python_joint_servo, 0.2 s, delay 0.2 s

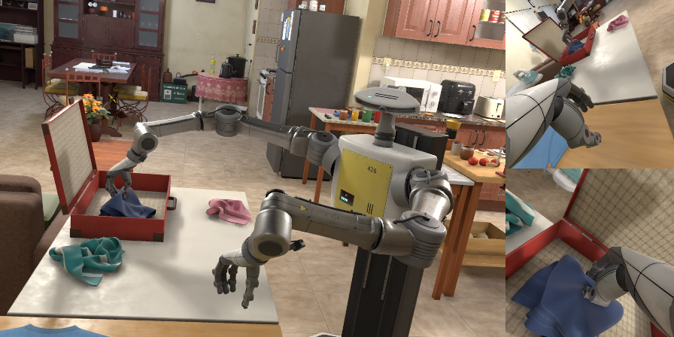R joints 76 76 -91 52 -81 50 -158, 714 -605 101, -12 7 -99, 87 -48 -14, 5, tips 17 42 133, 25 63 136, 7 63 135, -12 58 132. L joints 76 50 -58 71 115 -76 -55, 735 200 151, 0 0 -100, -2 100 0, 52, tips 13 -17 134, 25 -85 136, 6 -85 135, -12 -85 131. Torso joints 625. Base. Camera 1338 996 762, -58 -76 -29, -81 57 11
right.servo_j([1.328, 1.332, -1.589, 0.903, -1.407, 0.879, -2.759])
right.gripper.move(0.005)
right.move_thumb(0.017, 0.042, 0.133)
right.move_index(0.025, 0.063, 0.136)
right.move_middle(0.007, 0.063, 0.135)
right.move_ring(-0.012, 0.058, 0.132)
left.servo_j([1.330, 0.875, -1.016, 1.247, 2.001, -1.330, -0.954])
left.gripper.move(0.052)
left.move_thumb(0.013, -0.017, 0.134)
left.move_index(0.025, -0.085, 0.136)
left.move_middle(0.006, -0.085, 0.135)
left.move_ring(-0.012, -0.085, 0.131)
torso.move(0.625)
base.move(0.000, 0.000, 0.000)

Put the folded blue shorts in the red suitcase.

right.servo_j([1.268, 1.245, -1.562, 0.752, -1.363, 0.829, -2.846])
right.gripper.move(0.000)
right.move_thumb(0.019, 0.061, 0.126)
right.move_index(0.023, 0.050, 0.131)
right.move_middle(0.006, 0.055, 0.132)
right.move_ring(-0.011, 0.057, 0.131)
left.move_thumb(0.012, -0.017, 0.134)
left.move_ring(-0.011, -0.086, 0.131)
